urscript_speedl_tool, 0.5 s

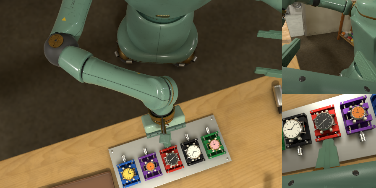R 80 801 50, 16 84 -52, -96 0 -29, 0. L 341 693 295, -97 16 20, 22 13 97, 110. Camera 1640, 0 97 24, 100 0 0

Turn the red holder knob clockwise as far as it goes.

speedl(in_tool([-0.001, 0.018, 0.004, 0.00, 0.00, 0.00]), a=5) # right
rq_move(255) # right
speedl(in_tool([0.000, 0.000, -0.001, 0.00, 0.00, 0.00]), a=5) # left
rq_move(0) # left
